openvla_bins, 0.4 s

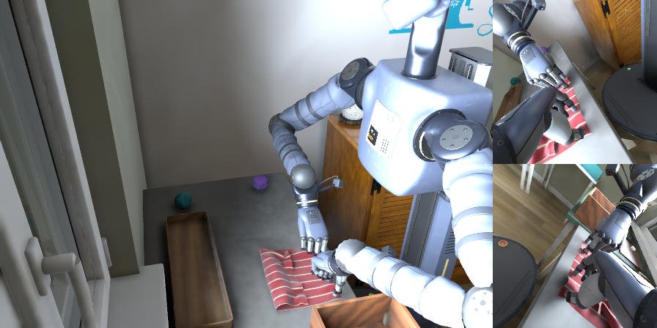R 199 253 1203, 1 86 51, 21 50 -84, 19, tips 15 23 125, 15 70 125, 6 43 74, -10 41 66, -22 39 59. L 223 315 1096, 1 87 50, 21 49 -85, 21, tips 15 -22 125, 15 -71 125, 6 -44 74, -10 -40 66, -22 -39 60. Base. Camera 842, -1 -86 -50

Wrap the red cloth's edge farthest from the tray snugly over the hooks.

129 130 124 128 128 128 20 128 132 128 129 123 128 128 128 128 128 128 128 128 128 128 127 126 131 128 128 128 29 129 124 127 128 132 128 128 128 128 128 128 128 128 128 128 128 128 128
